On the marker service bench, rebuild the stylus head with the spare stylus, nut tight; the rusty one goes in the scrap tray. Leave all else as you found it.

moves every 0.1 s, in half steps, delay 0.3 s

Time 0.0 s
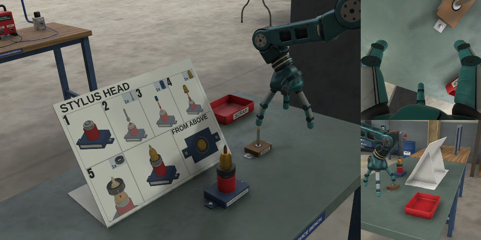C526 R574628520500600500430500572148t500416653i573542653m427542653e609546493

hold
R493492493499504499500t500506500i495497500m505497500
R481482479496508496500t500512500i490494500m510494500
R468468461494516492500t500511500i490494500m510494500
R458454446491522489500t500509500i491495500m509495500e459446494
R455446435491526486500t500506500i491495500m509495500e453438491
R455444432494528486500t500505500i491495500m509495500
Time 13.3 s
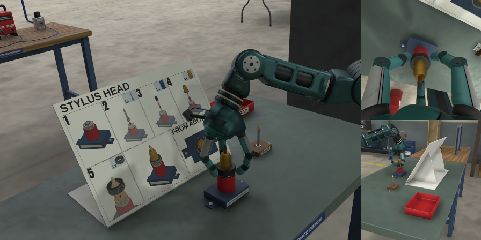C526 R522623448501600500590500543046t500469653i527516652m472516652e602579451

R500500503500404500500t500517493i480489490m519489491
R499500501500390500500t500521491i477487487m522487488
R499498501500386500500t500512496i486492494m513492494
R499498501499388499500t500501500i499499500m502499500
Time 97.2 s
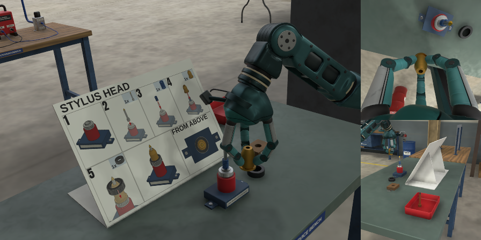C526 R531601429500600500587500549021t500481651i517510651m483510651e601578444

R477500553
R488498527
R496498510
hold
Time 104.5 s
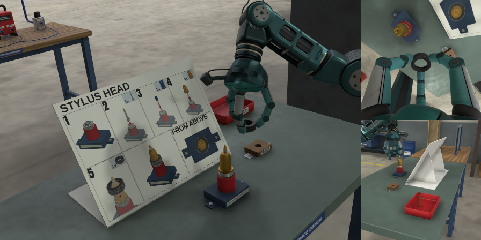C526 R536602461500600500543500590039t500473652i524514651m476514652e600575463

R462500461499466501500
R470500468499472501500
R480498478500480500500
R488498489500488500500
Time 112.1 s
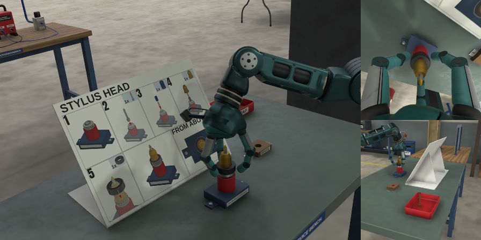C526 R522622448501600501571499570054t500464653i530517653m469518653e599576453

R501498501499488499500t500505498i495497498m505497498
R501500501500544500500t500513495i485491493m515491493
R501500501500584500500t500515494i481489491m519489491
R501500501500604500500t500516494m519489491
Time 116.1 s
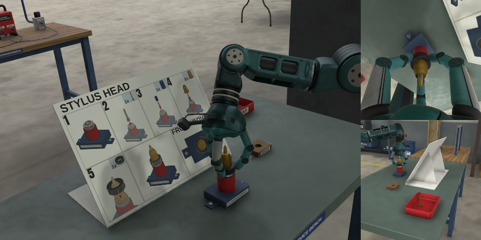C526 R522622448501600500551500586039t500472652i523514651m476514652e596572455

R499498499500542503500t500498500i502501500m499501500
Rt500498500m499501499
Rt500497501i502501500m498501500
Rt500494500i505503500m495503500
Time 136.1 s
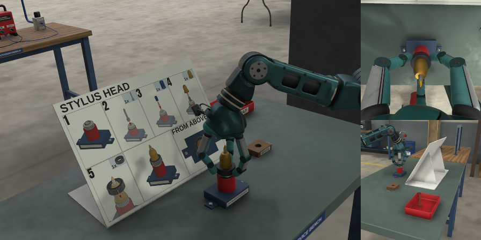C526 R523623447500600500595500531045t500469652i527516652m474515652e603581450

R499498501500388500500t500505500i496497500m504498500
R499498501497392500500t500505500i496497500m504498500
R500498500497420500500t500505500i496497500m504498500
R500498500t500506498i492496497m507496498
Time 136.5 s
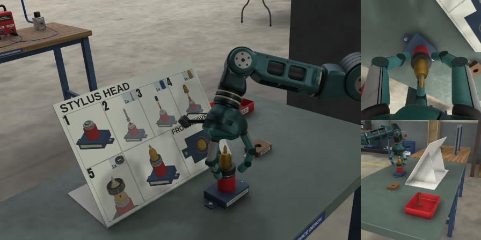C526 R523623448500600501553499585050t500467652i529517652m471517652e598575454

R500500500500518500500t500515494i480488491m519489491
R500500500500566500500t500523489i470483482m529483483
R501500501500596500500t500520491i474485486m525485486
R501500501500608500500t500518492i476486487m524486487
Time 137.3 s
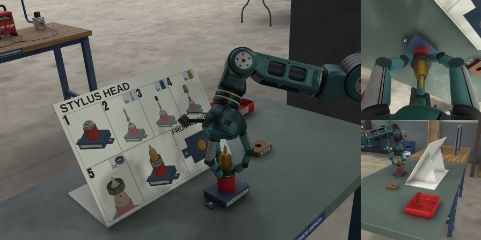C526 R522623448501600500580500560039t500473652i524514652m476514652e601578453

R500500500501494501500t500499500i501501500m498501500
R501502501501436499500t500498500i502501500m498501500
R501500501501400499500t500494500i505503500m495503500
R499500501500390500500t500493500m495503500
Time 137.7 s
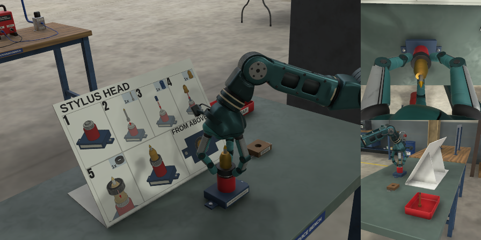C526 R522623448500600500596500527044t500470652i527515652m475515652e604581450

R499500501499390501500t500499500i496498500m503498500
R499498501497390500500t500499500i496498500m503498500
R499498499497408500500
R499498499499450501500i496498500m503498500
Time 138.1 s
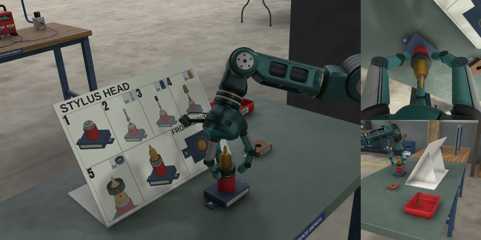C526 R523623448500600501559499581054t500464652i531518652m470517652e599576454

R500500500500500500500t500508498i490494496m509495497
R501500501501554499500t500520494i477487489m522487490
R501500501500590500500t500528488i467481479m532481480
R501498499500606500500m531482480
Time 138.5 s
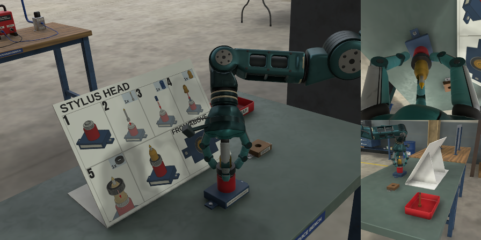C526 R522623448500600500511500599048t500464652i526515653m474515652e590563457

R500498497500612500500t500516493i478487488m523487488
R500498497501614501500t500504499i494496498m507496498
R500496497500604503500t500499500i501500500m499500500
R500496497500564503500t500498500i502501500m499501500
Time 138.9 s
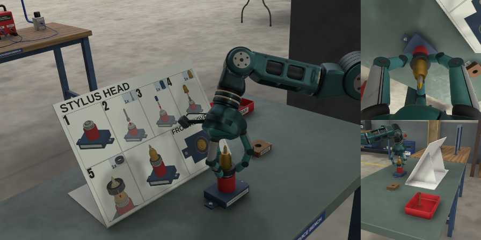C526 R522623448501600500569499573038t500471650i523513651m477514651e598574455

R499498499500512503500t500498500i502501500m498501500
R499500499501454501500t500498500i501501500m498501500
R500500500501410499500t500497500i502501500m497502500
R499500501500390500500t500498500i502501500
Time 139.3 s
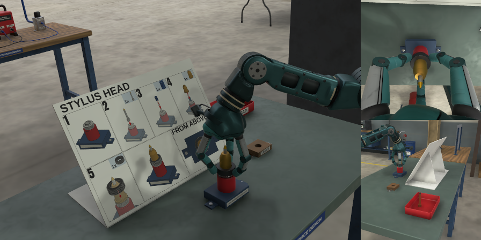C526 R523623448500600500597500523043t500469651i526515652m475515652e604581450

R499500501499388501500t500500502i501501501m502499501
R499500501499390501500t500505502
R499498499499400499500t500502501
R500498500499438499500t500505500m503498500
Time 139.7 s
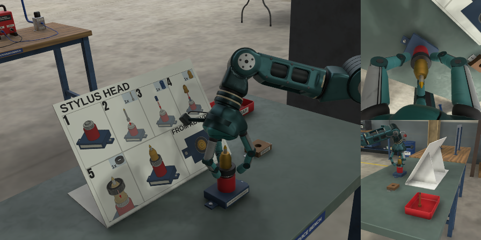C526 R523623448500600501563499578049t500466651i528516652m472516652e600577453

R500498500499484501500t500503499i495497498m505497498
R500500503500538500500t500511496i485491494m515491493
R500500503500580500500t500518492i476486488m524486487
R500500500500602500500t500520491i476486488m526485486
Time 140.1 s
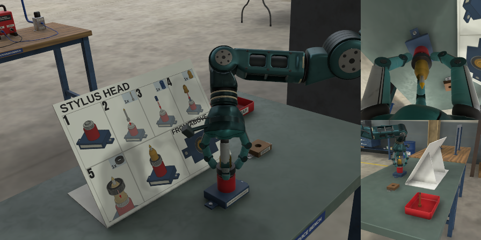C526 R523623447500600500511500599045t500470652i528516653m474515653e590563457

R500500500500610500500t500517493i480489491m522487489
R500498500501612501500t500507498i492495497m509495497
R500498500501610501500t500499500i501500500m499500500
R500498500499576501500t500498500i501501500m499501500
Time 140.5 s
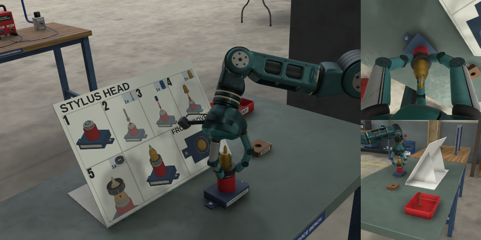C526 R522623448501600500572500570039t500472652i524514651m477514652e600577454

R500498500499528501500t500498500i502501500m498501500
R501500499501468499500t500498500i502501500m498501500
R503502500501418499500t500496500i504502500m496502500
R501502501500394500500t500495500i505503500m495503500
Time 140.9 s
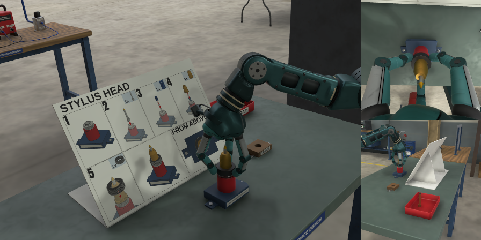C526 R522623448499600499597501522044t500470652i526515652m474515652e604581450

R499500501500388500500t500500501i500500501m502499500
R497498500500388500500t500504501i497498501m504498500
R499498499497392500500t500504500i497498501
R501498499497424500500t500506500i496498500m504498500
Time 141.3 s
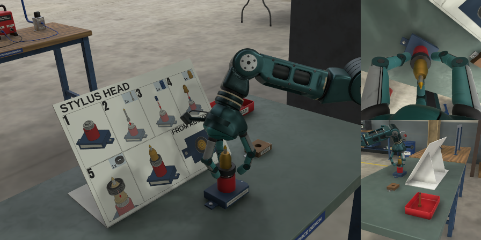C526 R523623448500600501568499573052t500466652i530517652m470517652e600578453

R500498500t500502500m501500500
R500500503500524500500t500508497i491495496m510494496
R500500503500572500500t500515493i481489491m520489490
R501502501500598500500t500519492i477487489m525486487
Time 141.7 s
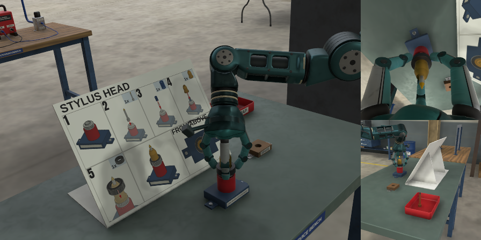C526 R522623447500600500510500599044t500471653i527516653m474515653e590564457

R500500500500608500500m523487488
R500498500500612500500t500509497i489494496m512493496
R501498499500612500500t500499500i501500500m500500501
R501498499501586501500i501501500m499501500
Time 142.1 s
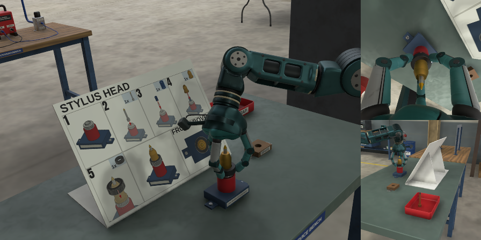C526 R522623448501600500568500574039t500472652i524514651m476514652e599576454

R501500499501544501500t500498500i502501500m498501500
R500500500t500498500i502501500m498501499
R500500500500500500500t500497500i502501500m498501500
R500500500t500494500i505503500m495503500
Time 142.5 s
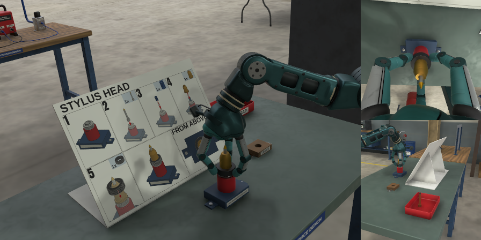C526 R522623448500600500597500523043t500470652i526515652m475515652e603581450

Ri504502500
R501500501500492500500m496502500
R503502500500454500500
R501502501501412499500
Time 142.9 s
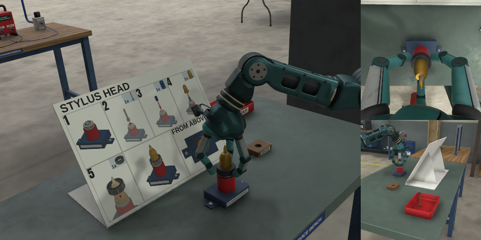C526 R522623448500600500598500522051t500466652i530517652m471517652e604581449

R499500501500392500500
R497498500497388500500t500502500i499499500m502499500
R497498500499390499500t500508500i494496500m504498500
R500498500499396499500t500509500i492495500
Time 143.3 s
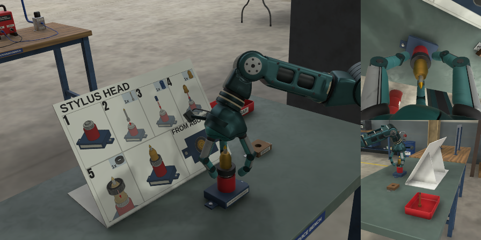C526 R523623448500600501573499569056t500464652i531518652m469518652e600577453

R501498499497432500500t500504500i497498500m504498500
R500498500499478501500i497498500m504498500
R501500501500532500500t500499500i501501500m504498500
R501500501500576500500t500501500i499500500m501500500
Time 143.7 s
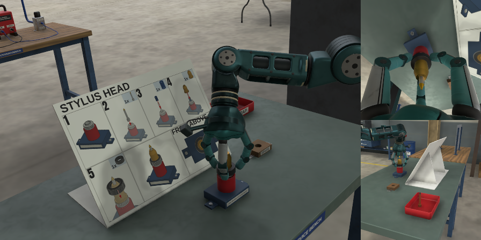C526 R522623448500600500514500599045t500470652i526515652m472516652e591566456

R500500500500596500500t500511497i488493496m511493496
R500500500500598500500t500517494i480489491m518490491
R500500500500598500500t500511496i486492494m513493494
R501498499501594501500t500501498i498499498m502499498
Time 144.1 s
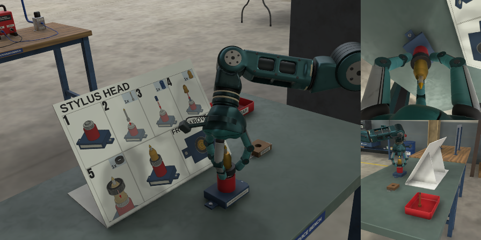C526 R523623448500600500545500589043t500470653i526515652m475515652e594569456

R500498500501562501500t500493500i506503501m493504501
R499498499500520500500t500492500i507504501m492505501
R500498500500468500500t500492501i508504501m492505501
R503502500500424500500t500496500i504502500m496502500
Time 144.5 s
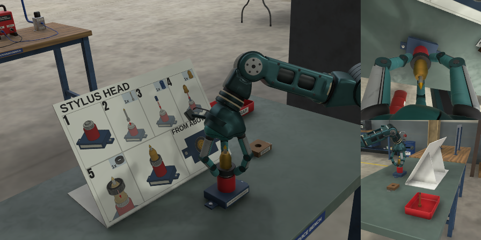C526 R522623448500600500592500538043t500470652i526515652m475515651e603580451

R501502501500406500500t500499500
R497500500500402500500t500502500i498499500m502499500
R499498501499402499500t500508500i493496500m507496500
R500498500499406499500t500501500i497498500m502499500
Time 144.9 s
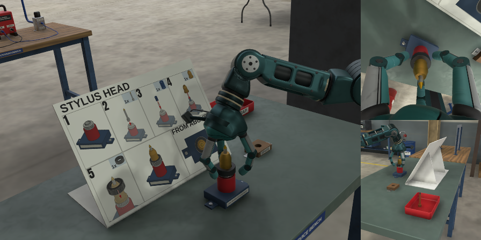C526 R523623448500600501567500574058t500462652i532519652m468519652e599576454

R500498500499438501500t500510497i486492495m513492496
R499498499499480501500t500503500i497499500m502499500
R500500500500532500500i500500501m503498501
R500500500500576500500t500501500i495497499m505497499
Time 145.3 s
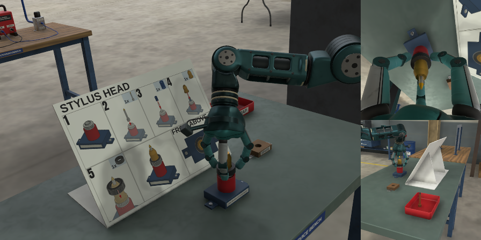C526 R522623448500600500514500599049t500467652i528516652m472516652e591565456

R503502500500596500500t500513495i481489491m519489491
R501500499500598500500t500516494i479488490m521488490
R500500497500598500500t500505499i493496498m506496498
R500498497500594500500t500498501i503502501m497502501
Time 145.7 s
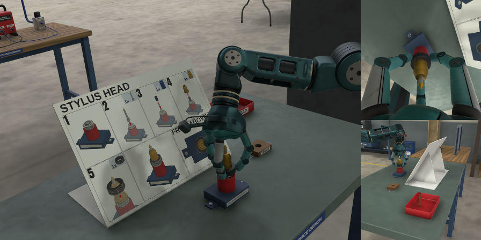C526 R522623448500600500545500589042t500470652i525514652m475514652e594569456

R500498497500562503500t500497501i504502501m496502501
Rt500497500i504502500m496502500
R500500500t500496500i503502500m496502500
Rt500495500i504502500m495503500
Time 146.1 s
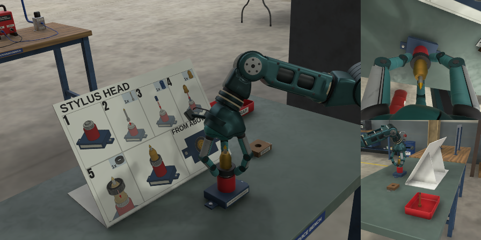C526 R522623448500600499591500541043t500470652i526515652m475515652e602579452

Ri504502500
hold
hold
R499500501
